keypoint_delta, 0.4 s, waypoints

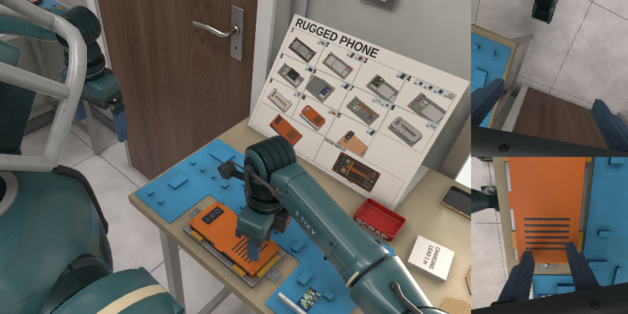R 63 601 418, 0 100 0, 48 0 88, 40. L -262 513 644, -1 100 1, -84 -1 54, 110. Base. Camera 1495, 2 68 73, 100 -3 0

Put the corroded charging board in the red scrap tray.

R588509430528500519474499483 L500500500 B500500500
